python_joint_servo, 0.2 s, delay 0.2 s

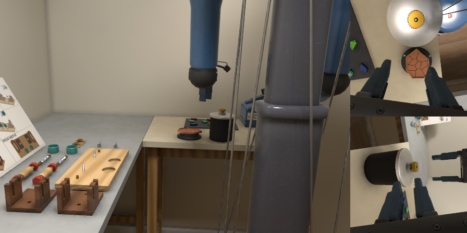R joints 4 -3 86 70 -92 -8, 410 -32 155, 1 94 -34, 0 34 94, 22. L joints -9 5 109 0 -114 72, 446 153 180, 0 -1 -100, -89 46 0, 59. Torso joints 823. Base. Camera -934 332 409, 97 -3 -22, -3 -100 3
right.servo_j([0.077, -0.050, 1.509, 1.219, -1.599, -0.131])
right.gripper.move(0.022)
left.servo_j([-0.164, 0.080, 1.907, 0.007, -1.984, 1.257])
left.gripper.move(0.059)
torso.move(0.823)
base.move(0.000, 0.000, 0.000)

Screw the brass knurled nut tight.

right.servo_j([0.077, -0.049, 1.510, 1.219, -1.602, -0.131])
right.gripper.move(0.040)
left.servo_j([-0.066, 0.110, 1.865, 0.001, -1.971, 1.157])
left.gripper.move(0.060)
